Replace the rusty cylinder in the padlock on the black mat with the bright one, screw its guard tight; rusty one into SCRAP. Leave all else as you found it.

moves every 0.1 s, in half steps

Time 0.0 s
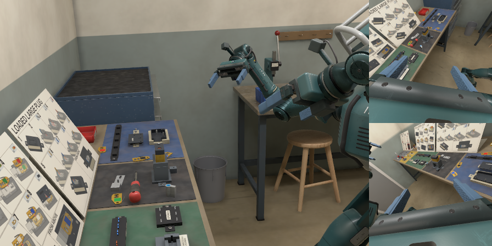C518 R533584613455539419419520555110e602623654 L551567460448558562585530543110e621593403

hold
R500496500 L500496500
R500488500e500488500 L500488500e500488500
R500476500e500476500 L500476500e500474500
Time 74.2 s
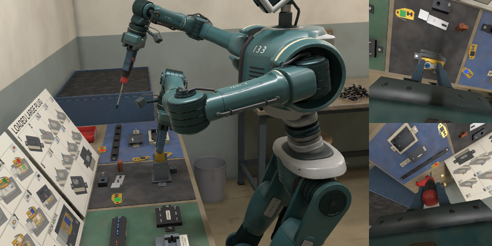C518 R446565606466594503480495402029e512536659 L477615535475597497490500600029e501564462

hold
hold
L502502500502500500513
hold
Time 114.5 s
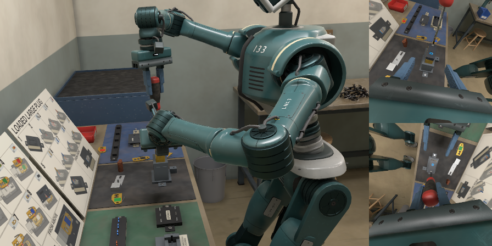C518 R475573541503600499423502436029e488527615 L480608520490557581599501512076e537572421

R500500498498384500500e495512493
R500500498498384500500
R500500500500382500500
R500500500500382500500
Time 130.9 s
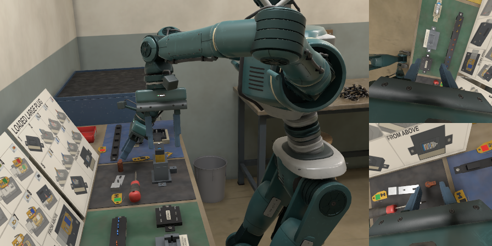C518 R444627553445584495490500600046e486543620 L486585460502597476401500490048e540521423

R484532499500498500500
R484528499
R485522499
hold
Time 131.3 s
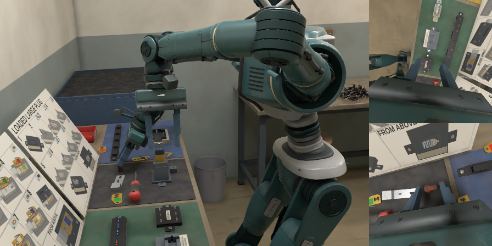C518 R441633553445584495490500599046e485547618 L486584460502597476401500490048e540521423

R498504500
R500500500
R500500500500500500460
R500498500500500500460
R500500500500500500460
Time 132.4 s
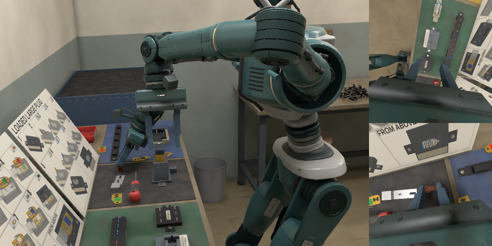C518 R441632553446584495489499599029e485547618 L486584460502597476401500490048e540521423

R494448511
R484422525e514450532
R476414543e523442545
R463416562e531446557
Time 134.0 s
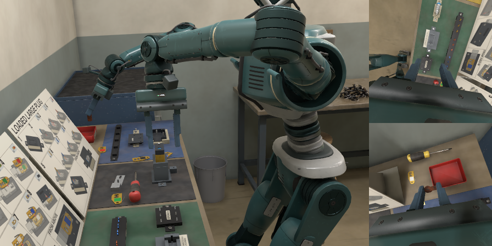C518 R402610622446584497493499600029e500541648 L486584460502597476401500490048e540520423

R466560559
R477560541
R486542525
R494522511
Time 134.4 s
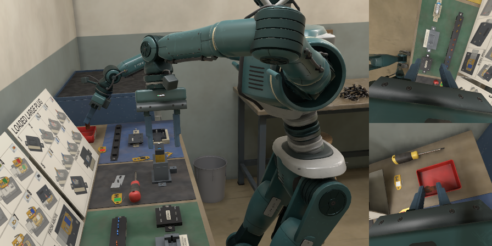C518 R398621630446584497494499600029e497550646 L486584460502597476401500490048e540520423

hold
R500500498
hold
hold
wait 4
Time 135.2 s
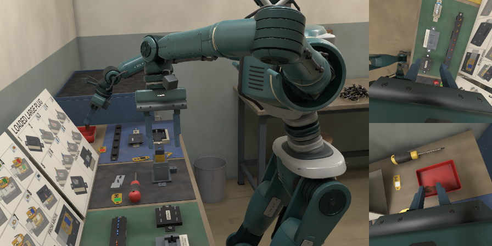C518 R397621630446584497493499600029e497550645 L486584460502597476401500490048e540520423

R495522505
R490542510
R490550512
R490542512
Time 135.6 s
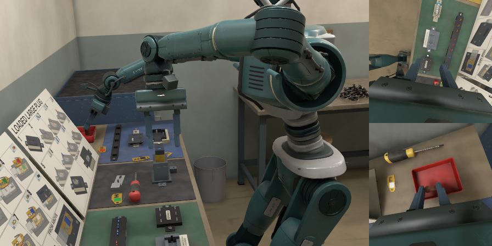C518 R396627631446584497493499600029e495555643 L486584460502597476401500490048e540520423

R495524507
hold
hold
hold
hold
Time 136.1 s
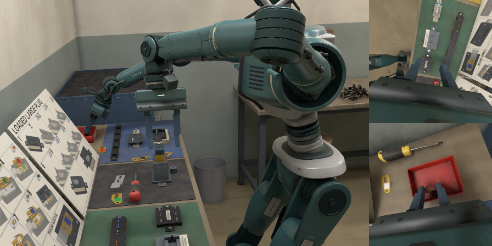C518 R395631632446584497493499600029e495558641 L486584460502597476401500490048e540520423

R500502500
R500506500
R500508498
R498508498
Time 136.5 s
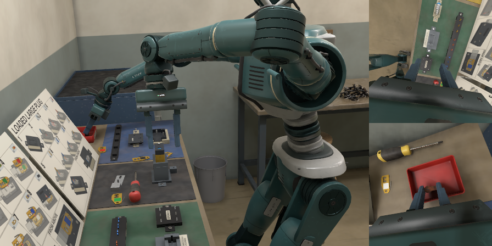C518 R395632632445584497493499600029e495558641 L486584460502597476401500490048e540520423

R500500500
hold
hold
hold
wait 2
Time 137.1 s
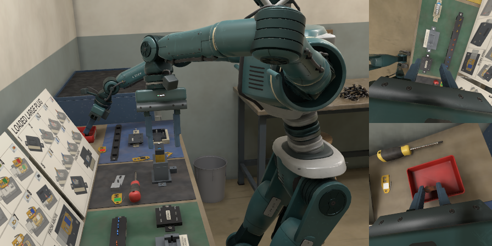C518 R395632632446584497493499600029e495558641 L486584460502597476401500490048e540520423

R500500498500500500513
hold
hold
hold
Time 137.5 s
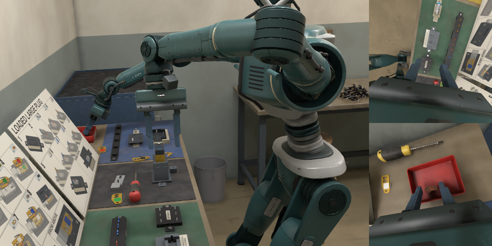C518 R395632632446584497493499600042e495558641 L486584460502597476401500490048e540520423

hold
hold
R504478501
R510454500
R522436500500500500503
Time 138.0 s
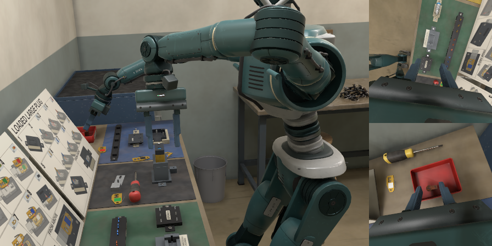C518 R397626632445584497493499600042e496555643 L486584460502597476401500490048e540520423

R536430495500500500510
R553424490
R566424485500500500505
R566430485
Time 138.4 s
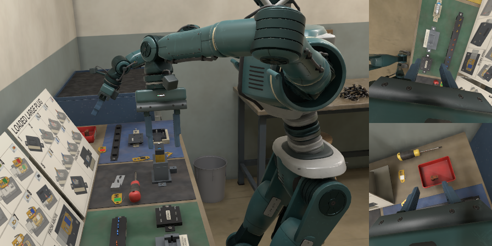C518 R407612630445583497494499600058e505544654 L486584460502597476401500490048e540520423

R559440487
R545456489
R531470492
R516484497
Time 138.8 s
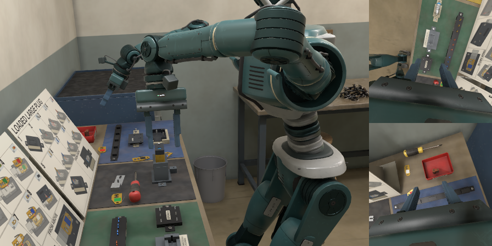C518 R417601627445583497494500600058e513540661 L486584460502597476401500490048e540520423

R504494499502500498503
hold
R498502500500500500500
hold
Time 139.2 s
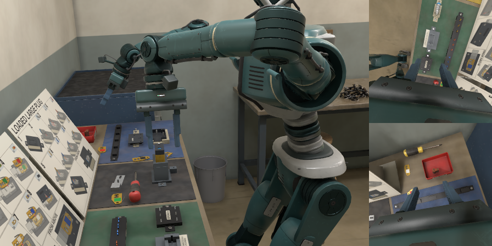C518 R417601628446584497494499600061e514540661 L486584460502597476401500490048e540520423

hold
hold
hold
hold
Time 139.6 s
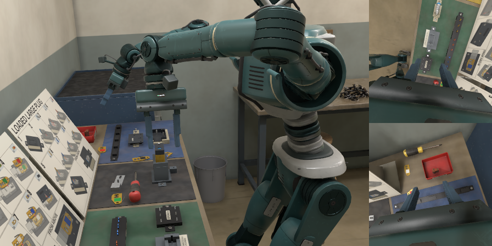C518 R417601628445584497494499600061e514540661 L486584460502597476401500490048e540520423

hold
hold
hold
hold
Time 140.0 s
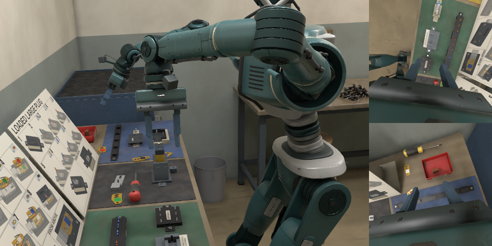C518 R417601628445584497494499600061e514540661 L486584460502597476401500490048e540520423

done
